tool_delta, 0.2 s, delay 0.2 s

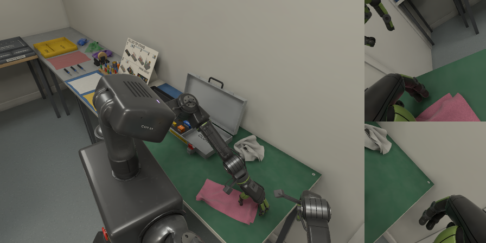R 409 803 483, 5 100 7, 55 -8 83, 41, tips 15 19 124, 24 74 125, 6 75 125, -10 40 66, -21 39 59. L 265 908 567, 1 100 0, -87 0 50, 68, tips 15 -5 124, 23 -88 125, 6 -88 125, -10 -40 66, -22 -39 60. Base. Camera 937, -1 62 79, 100 2 0

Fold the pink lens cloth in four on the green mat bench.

R500500500500500500499t500500500i500501500m500500500r500500500l501500499 L501498485500500500501t500501500i500500500m500500500r500500500l500500500 B500500500
